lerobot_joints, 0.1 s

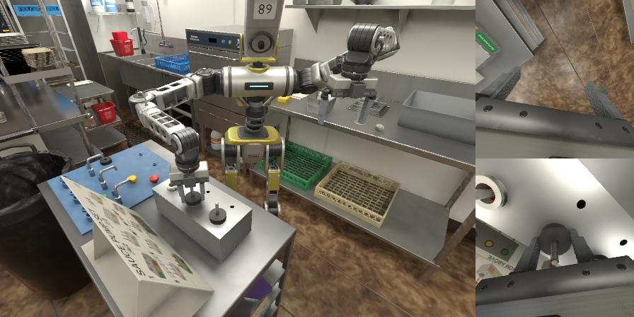R joints 84 46 -88 87 -94 88 -147, 501 -248 131, 0 0 -100, -14 99 0, 50. L joints 134 37 -114 87 123 -96 44, 452 199 372, 0 0 -100, 0 100 0, 110. Torso joints 468. Base. Camera 1055 -130 646, -83 4 -55, 5 100 0
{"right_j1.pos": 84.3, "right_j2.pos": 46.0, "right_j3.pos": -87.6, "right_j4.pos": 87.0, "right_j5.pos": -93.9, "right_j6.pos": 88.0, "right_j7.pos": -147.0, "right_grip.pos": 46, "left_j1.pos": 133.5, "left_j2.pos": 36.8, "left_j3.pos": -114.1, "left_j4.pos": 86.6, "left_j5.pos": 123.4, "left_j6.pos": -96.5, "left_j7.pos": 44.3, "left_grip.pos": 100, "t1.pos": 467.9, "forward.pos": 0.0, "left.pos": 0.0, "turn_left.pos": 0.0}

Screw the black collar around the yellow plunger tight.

{"right_j1.pos": 83.7, "right_j2.pos": 45.9, "right_j3.pos": -86.6, "right_j4.pos": 87.0, "right_j5.pos": -94.5, "right_j6.pos": 88.5, "right_j7.pos": -120.6, "right_grip.pos": 37, "left_j1.pos": 133.6, "left_j2.pos": 36.8, "left_j3.pos": -114.2, "left_j4.pos": 86.6, "left_j5.pos": 123.4, "left_j6.pos": -96.5, "left_j7.pos": 44.4, "left_grip.pos": 100, "t1.pos": 467.9, "forward.pos": 0.0, "left.pos": 0.0, "turn_left.pos": 0.0}
